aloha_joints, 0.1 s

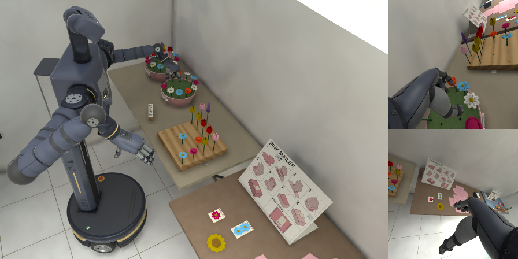R joints 93 107 -50 120 -79 91 -163, 329 -460 496, 0 0 -100, 100 0 0, 96, tips 15 -12 123, 21 106 124, 4 106 125, -13 107 122, -28 104 102. L joints -19 49 28 102 80 -65 -30, 428 460 160, 8 -16 -98, -93 33 -13, 41, tips 15 -8 124, 15 -85 126, 6 -44 74, -10 -40 66, -22 -39 59. Torso joints 819. Base. Camera 486 -1147 1321, 4 71 -70, 100 0 7
[-0.331, 0.858, 0.496, 1.789, 1.401, -1.128, -0.517, 0.42, 0.015, -0.008, 0.124, 0.015, -0.085, 0.126, 0.006, -0.044, 0.074, -0.010, -0.040, 0.066, -0.022, -0.039, 0.059, 1.617, 1.867, -0.879, 2.098, -1.372, 1.586, -2.851, 1.00, 0.015, -0.012, 0.123, 0.021, 0.106, 0.124, 0.004, 0.106, 0.125, -0.013, 0.107, 0.122, -0.028, 0.104, 0.102, 0.819, 0.000, 0.000, 0.000]

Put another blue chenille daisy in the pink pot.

[-0.301, 0.848, 0.388, 1.930, 1.262, -1.093, -0.332, 0.42, 0.015, -0.009, 0.124, 0.015, -0.085, 0.126, 0.006, -0.043, 0.073, -0.010, -0.040, 0.066, -0.021, -0.039, 0.059, 1.617, 1.867, -0.879, 2.098, -1.371, 1.585, -2.851, 1.00, 0.015, -0.012, 0.123, 0.021, 0.106, 0.124, 0.004, 0.106, 0.125, -0.013, 0.107, 0.122, -0.028, 0.104, 0.102, 0.819, 0.000, 0.000, 0.000]
